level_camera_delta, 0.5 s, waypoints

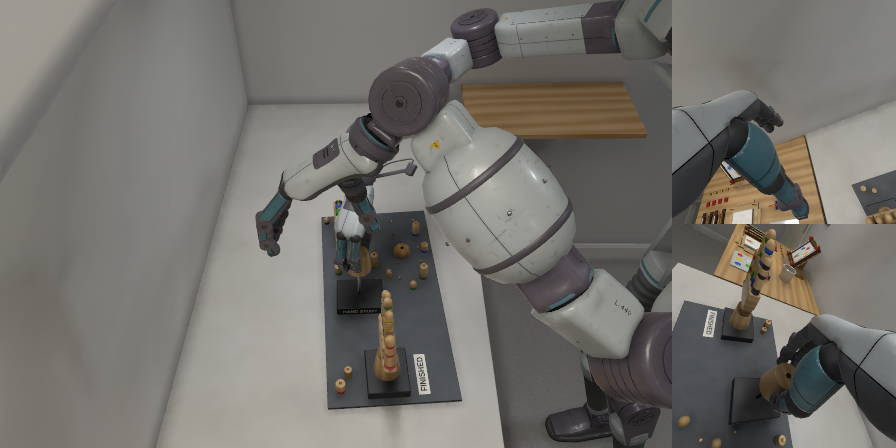R -6 1052 987, 1 100 -1, -45 0 -89, 42, tips 22 25 153, 33 88 154, 9 87 154. L -53 645 655, 0 100 0, 99 0 13, 119, tips 22 14 152, 30 -130 154, 6 -130 154. Base. Camera 1215, -4 69 72, 100 5 0

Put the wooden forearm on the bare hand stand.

R500531500500500500485t502526494i498486497m500487496 L501499500 B500500500
